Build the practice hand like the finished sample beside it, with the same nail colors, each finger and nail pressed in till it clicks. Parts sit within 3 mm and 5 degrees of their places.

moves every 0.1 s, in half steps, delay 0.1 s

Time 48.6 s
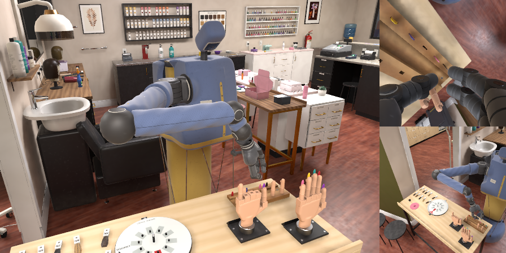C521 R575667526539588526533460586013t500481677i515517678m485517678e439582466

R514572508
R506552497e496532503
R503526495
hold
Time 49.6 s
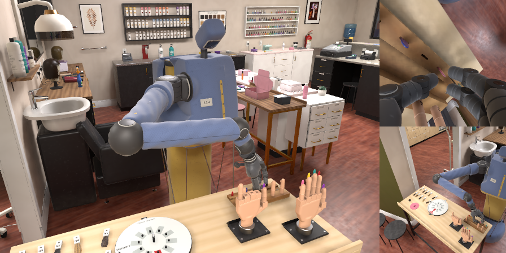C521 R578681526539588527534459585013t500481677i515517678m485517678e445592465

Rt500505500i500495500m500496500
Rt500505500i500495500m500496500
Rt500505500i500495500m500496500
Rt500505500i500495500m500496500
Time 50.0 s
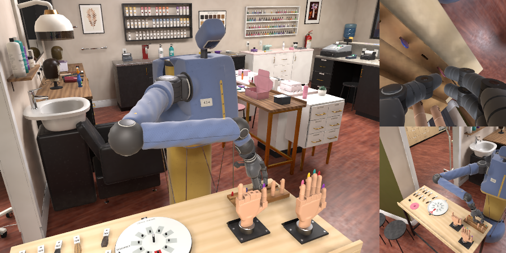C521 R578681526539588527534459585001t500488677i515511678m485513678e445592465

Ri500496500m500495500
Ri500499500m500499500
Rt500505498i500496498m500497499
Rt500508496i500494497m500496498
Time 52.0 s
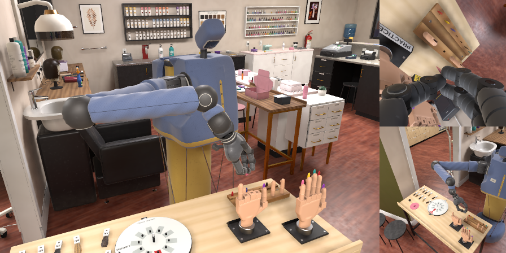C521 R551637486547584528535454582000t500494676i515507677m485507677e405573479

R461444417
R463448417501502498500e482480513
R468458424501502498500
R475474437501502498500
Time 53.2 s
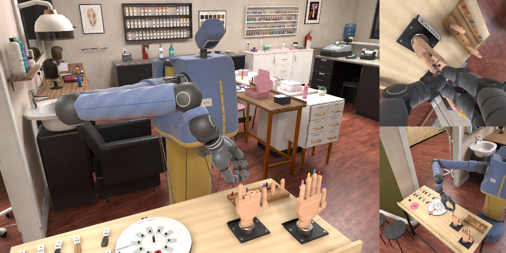C521 R540629459551581527535451580000t500494676i515507677m485507677e397571483

R503502499496500507500
R504502500
R504500502
R501500503
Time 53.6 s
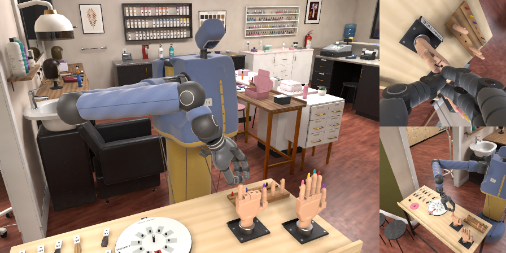C521 R540630459549583526537454581000t500494676i515507677m485507677e399571482

R501500503
R501500503498500504500
R503500504498498508500
R506500506496496516500e540462485
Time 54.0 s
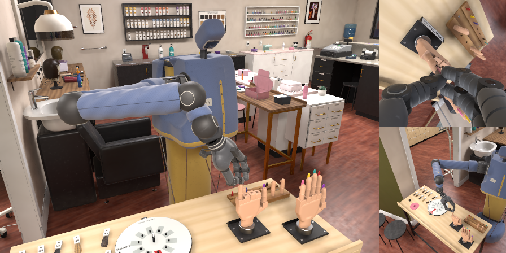C521 R540631459548584525537455581000t500494676i515507677m485507677e400571482

R512498504498492521500e556440480
R512496504500480516500e558440481
R508498502503472506500e551452486
R502498501504480502500e531468494
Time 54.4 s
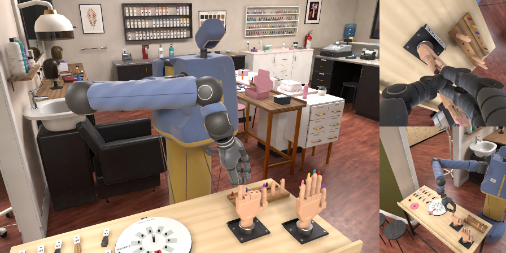C521 R542631459536589529534459585000t500494676i515507677m485507677e410561479

hold
hold
hold
Rt500504498i500494498m500497499
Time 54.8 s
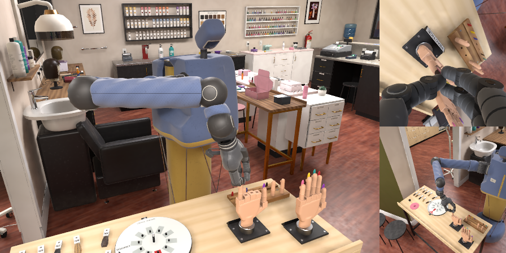C521 R542631459533588532529458586000t500494676i515507677m485507677e413556478

R501498503t500501499i500498499m500499499
Rt500499500i500501500m500501500e502490501
Rt500498500i500502500m500502500
Rt500497500i500504500m500504500
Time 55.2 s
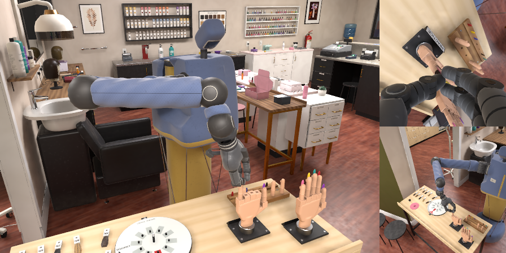C521 R542631459533589532529458586000t500493676i515508678m485507677e413556478

Rt500495500i500505500m500505500
Rt500488501i500510500m500508501
Rt500487501i500507500m500507501
Rt500486502
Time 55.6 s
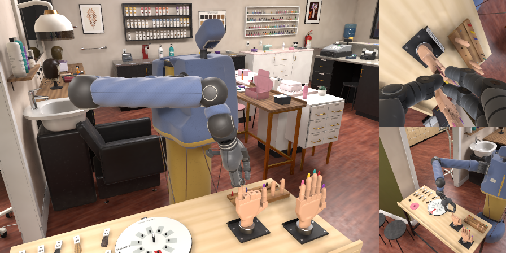C521 R542631459533589532529458586003t500488675i515514678m485513677e413555478

Rt500493501
Rt500500501e502494501
Rt500503500m500501500
Re503486504
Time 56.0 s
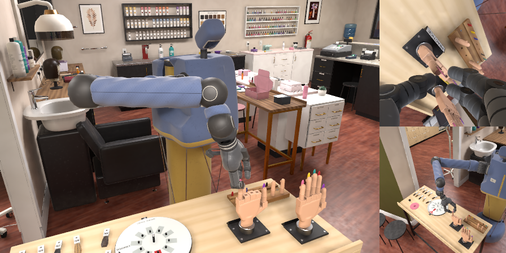C521 R542631459533589532529458586017t500478677i515517678m485517678e413555478

Re501490503
R501496503
R501482503t500501500
R500472500498502499500
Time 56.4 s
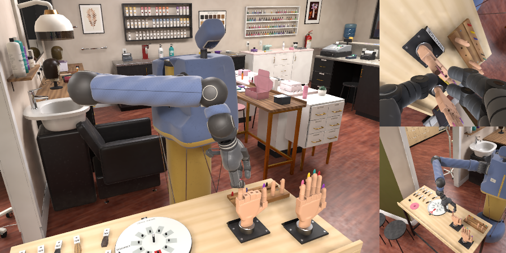C521 R542631459533589532529458586014t500480677i515517678m485517678e413553479

R497476496498510495500
R494490494499516493500
R493496492500520491500
R494496490499522488500
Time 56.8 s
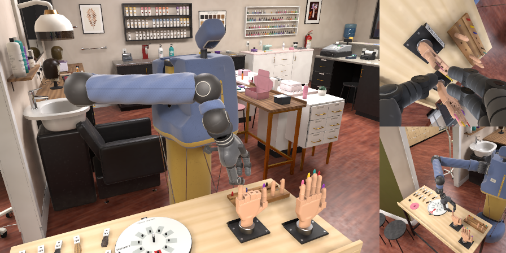C521 R541628457539587529534457584014t500481677i515517678m485517678e409554481

R496498491499522488500
R497498494499518490500
R499496497498510495500
hold
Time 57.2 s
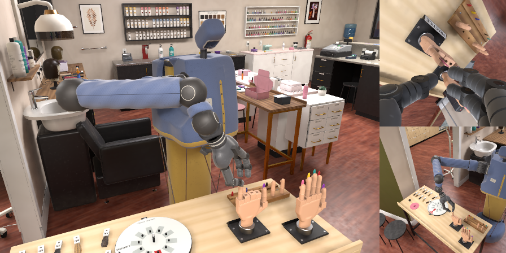C521 R540628455549584523542455579013t500481677i515517678m485517678e400559484

R501498503
hold
hold
hold
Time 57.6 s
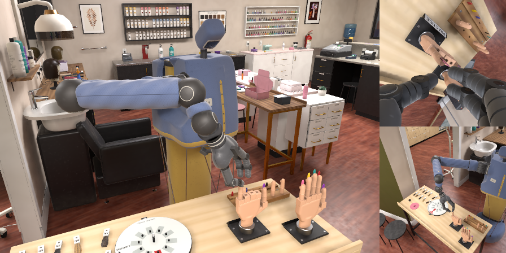C521 R540628455549584522542455579013t500481677i515517678m485517678e399560484

R501498510499494502500e508508498
R505498516500490504500
R507500520499488506500
R509500521497486505500
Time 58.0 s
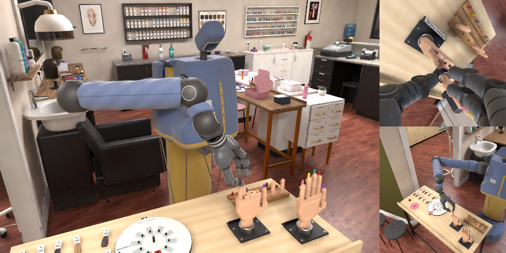C521 R540628456546585524539456580013t500481677i515517678m485517678e401561484

R504512518498490504500
R501516510
R500512504
hold
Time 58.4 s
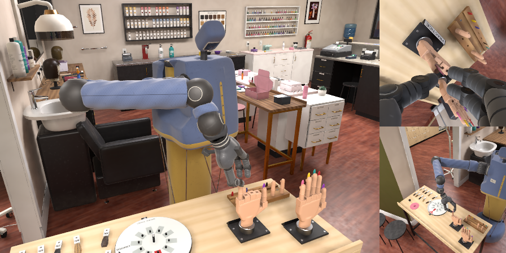C521 R541631459543586526536457583013t500481677i515517678m485517678e404560482

hold
hold
Rt500505500i500496500m500496500
hold
Rt500505500m500496500
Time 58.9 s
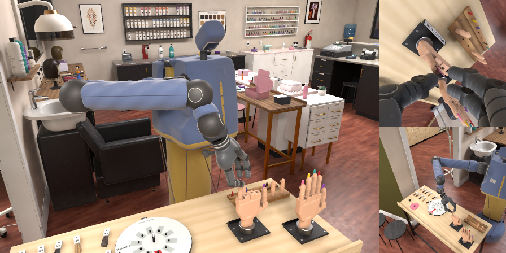C521 R541631459543586526536457583013t500481677i515517678m485517678e404560482

Rt500505500i500496500m500495500
R501498503t500505500i500496500
Rt500505500i500496500m500495500
Rt500501500i500496500m500495500
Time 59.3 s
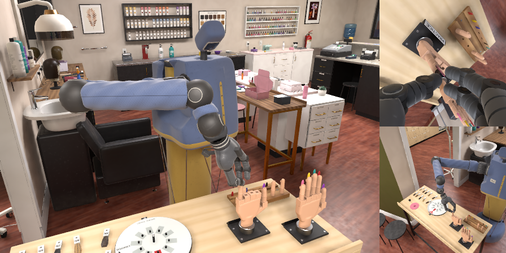C521 R541631459543586526536457583001t500488677i515512678m485512678e404560482

Rt500502499i500501500m500499500
Rt500504498i500499499m500499499
Rt500506498i500498499m500499499
Rt500506498
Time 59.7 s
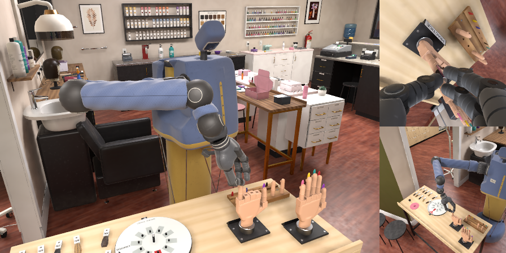C521 R541631459543586526536457583000t500489677i515510678m485508678e404560482

Rt500505498
R502496505500496500500
R503496506502490501500
R504496505502486501500
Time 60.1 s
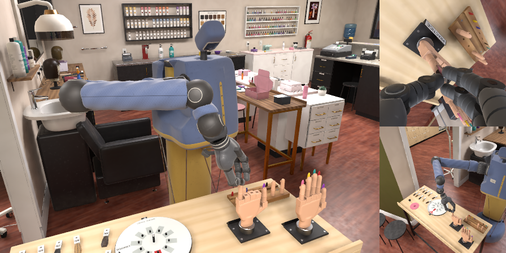C521 R541631458543586526535457583000t500491676i515508677m485507677e404560482

R504496502500486500500t500504498i500498499m500498499
R501496503500490500500t500503499
Rt500502500i500499500m500499500
hold
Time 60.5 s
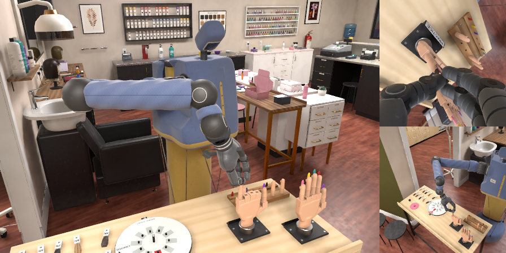C521 R541631459541586530528457586000t500493675i515508677m485507677e407559481

hold
Rt500502499i500497499
Rt500501500i500499500
Rt500499500i500500499m500500499
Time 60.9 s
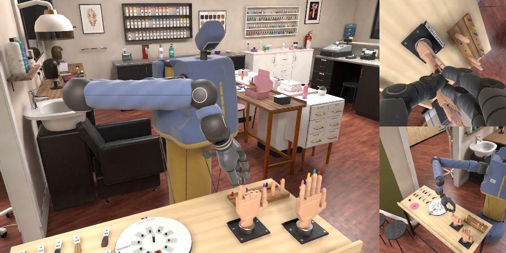C521 R541631459540586531527457586000t500493676i515508677m485508677e407558481

Rt500498500i500502500m500502500
Rt500497500i500503500m500503500
Rt500496500i500505500m500505500
Rt500491500i500509500m500508500
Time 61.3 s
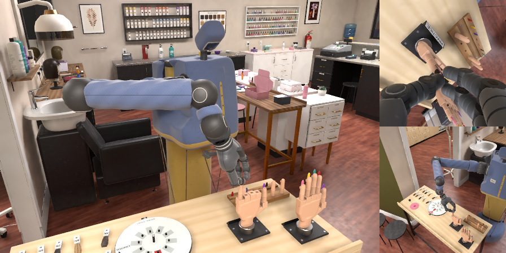C521 R541631459540586531527457586000t500491676i515510677m485509677e407558481

Rt500491500i500506500
Ri500504501m500505501
hold
hold
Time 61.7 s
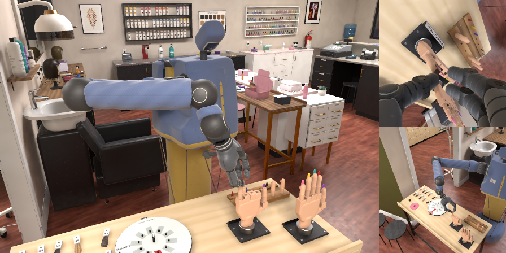C521 R541631459540586531527457586011t500482676i515517677m485516677e407558481

Rm500501500
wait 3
R502490501
R500478500500504500500
R497476496499512497500
R496486491500520496500
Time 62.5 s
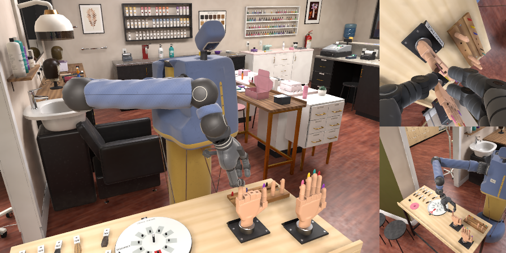C521 R541629458540586530528457586013t500481676i515517678m485517678e407558481

R493494487501524494500
R496498486503524495500e467516514
R499498490502518496500
hold
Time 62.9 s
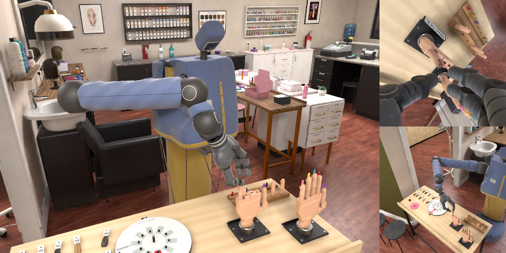C521 R540628455548584524540455580013t500481676i515517678m485517678e401561484

R501498503
hold
hold
hold
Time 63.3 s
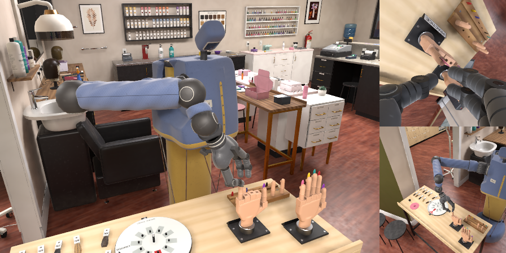C521 R540628455549584523542454578013t500481676i515517678m485517678e400561484

R503498511499494502500
R506500519498490504500
R506500522497486505500
R506502522497486505500
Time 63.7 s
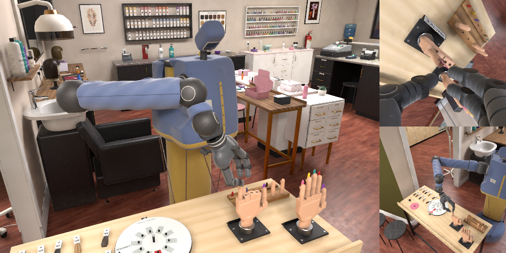C521 R540628456547585524540455580013t500481676i515517678m485517678e401561484

R506510514
R502516508499496502500
R500512504
hold
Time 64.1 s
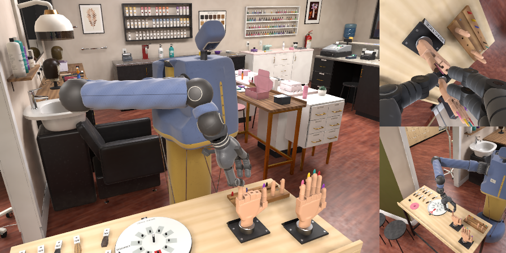C521 R541630459544586526536457583013t500481676i515517678m485517678e404560482

hold
hold
R501496503t500505500i500495500m500496500
hold
Ri500495500m500496500
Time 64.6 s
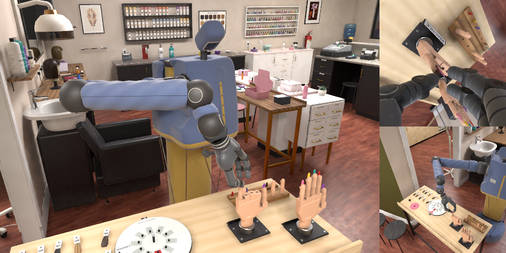C521 R541631459543586526535457583010t500483676i515515678m485516678e404560482

Rt500505500i500495500m500496500
Rt500504500i500495500m500496500
Rt500504500i500495500m500496500
Rt500504500m500495500
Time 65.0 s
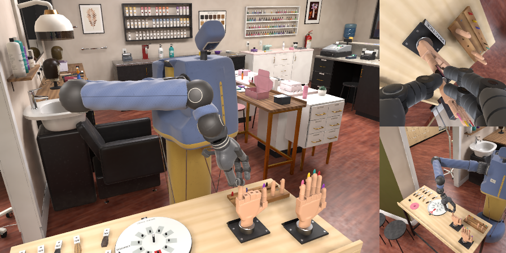C521 R541631459543586526535457583000t500488676i515510678m485512678e404560482

Rt500501500i500499500m500501500
Rt500503498i500498498m500499499
Rt500504498i500497498m500499499
Rt500504498
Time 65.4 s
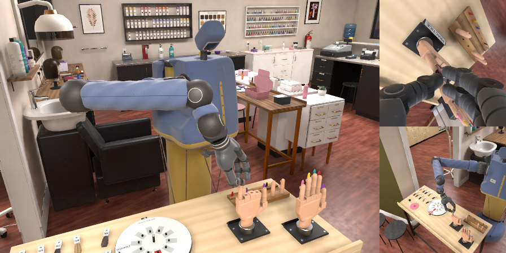C521 R541631459543586526535457583000t500490676i515507678m485510677e404560482

hold
R500496504500498500500
R502496505502492501500
R503496504502488501500
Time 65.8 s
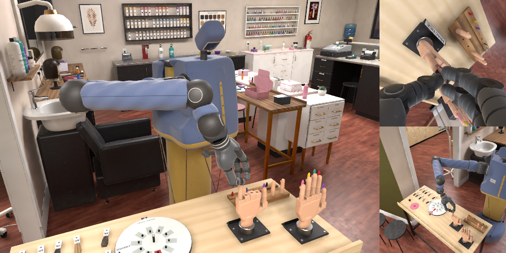C521 R541631459543586526534457584000t500490676i515506677m485508677e404560482

R504496502500486500500t500503498i500497499m500499499
R504496502500490500500t500502499m500499500
Rt500501500i500498500
hold
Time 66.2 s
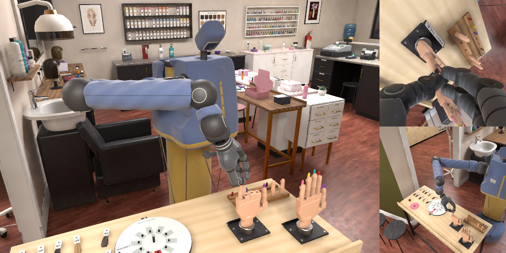C521 R541631459541586530527457586000t500492675i515506677m485508677e407559481

hold
Rt500502499i500497499
Rt500501500i500499500
Rt500500499i500501500
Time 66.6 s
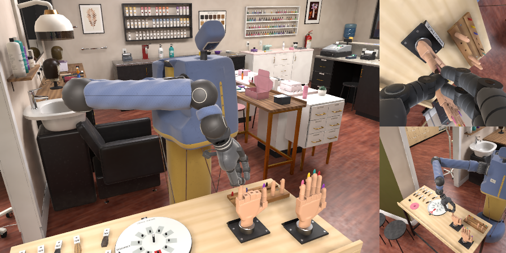C521 R541631459541586530528457586000t500491676i515506678m485508677e407559481

Rt500498500i500502500m500502500
Rt500497500i500503500m500503500
Rt500496500i500504500m500505500
Rt500492500i500509500m500508500
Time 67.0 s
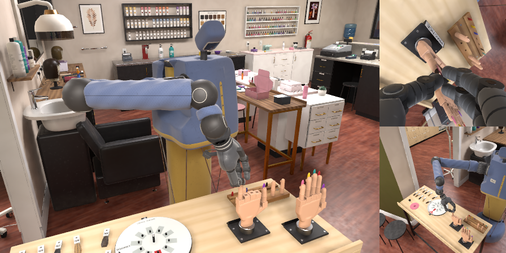C521 R541631459541586530528457586000t500490676i515508678m485509677e407559481

hold
Rt500495501i500507500m500505501
Rt500497501m500503501
hold
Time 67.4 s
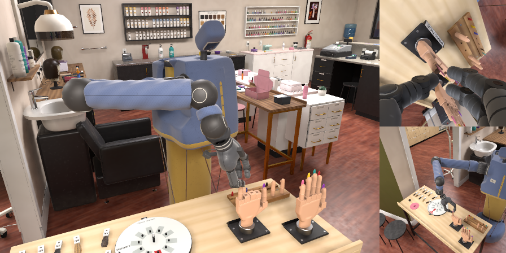C521 R541631459541586530528457586011t500482676i515516678m485516677e407559481

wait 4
R499490502
R499478502500504500500
R497476496499510497500
R496486491500518496500
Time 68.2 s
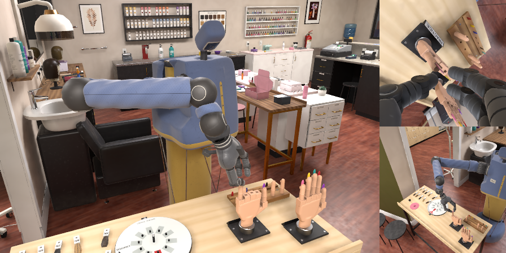C521 R541628458541586530529457585014t500481677i515518678m485517678e407558481

R493496487502524496500
R496498486502524496500
R499496490500518496500
hold
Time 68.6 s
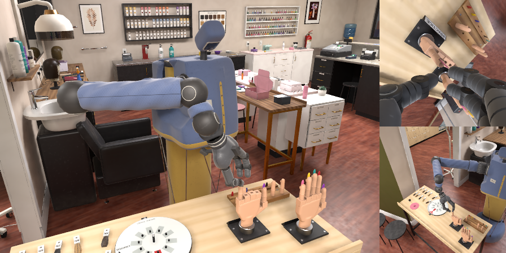C521 R540628455548585524541455579014t500481677i515518678m485517678e401561483

hold
hold
hold
R501504503e495502502
R501510503e495502502
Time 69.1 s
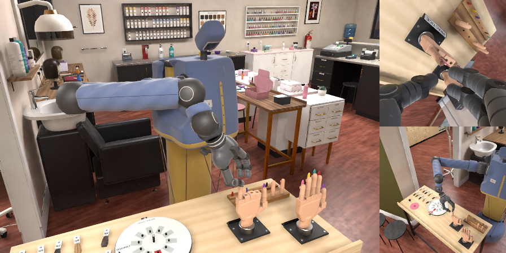C521 R540628455549584522542455579014t500481677i515518678m485517678e399562484

R501512503
R501510503
R501510503
R501512503
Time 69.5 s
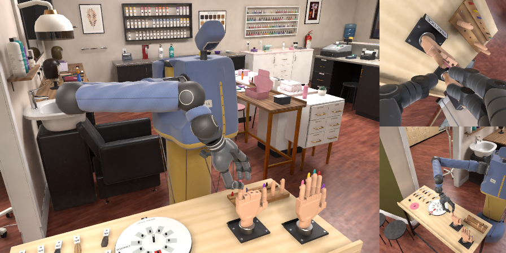C521 R540630455549584523542454579014t500481677i515518678m485517678e399563484

R501516503
R501518503i500497501
R501518503
R503514504i500495501
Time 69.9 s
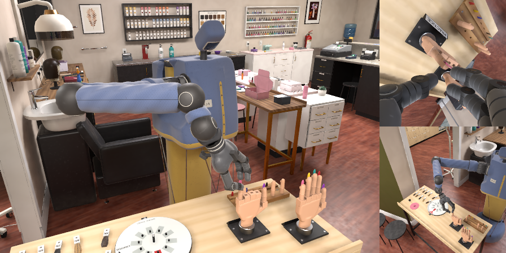C521 R540631454549584523542454578015t500481677i515521677m485517678e399563484

R502504505i500493501
R503492506
R502482505i500493501
R501478507
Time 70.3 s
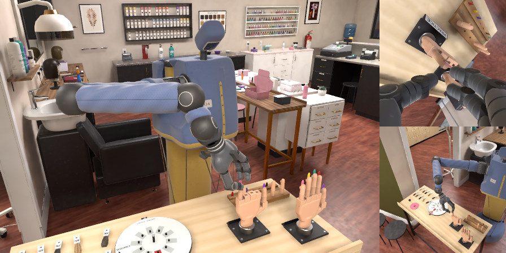C521 R540630454549584523542454578014t500481677i515519679m485517678e399563484

R501482507i500496499
Ri500501499
Ri500503499
hold
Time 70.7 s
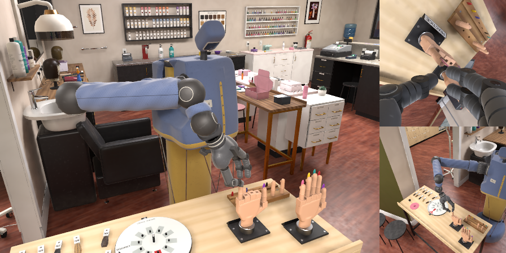C521 R540628455549584522542455579012t500481677i515514678m485517678e399562484

R501494503t500497500i500506500m500504500
R502476505t500491500i500511500m500510500
R508460511t500491500
R522472530496496498500e507488499
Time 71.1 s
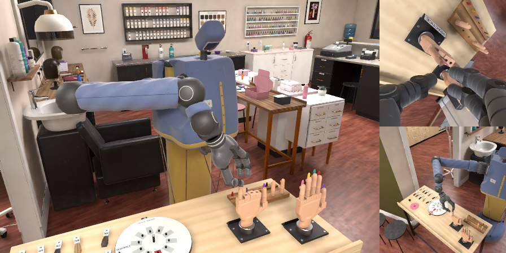C521 R540626455549584522542454579019t500478677i515520678m485520678e399562484

R538498552494490499500e512492495
R552518571492488498500e520504488
R563530582492486498500e526510482
R567536586493484496500e534508480
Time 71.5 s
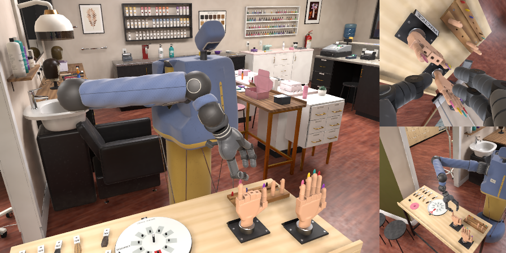C521 R547625464549585522537457582033t500472677i515527678m485527678e403560483

R567538586493484496500e539508478
R568538584491484495500e542508477
R570542581491484495500
R571544579491486495500
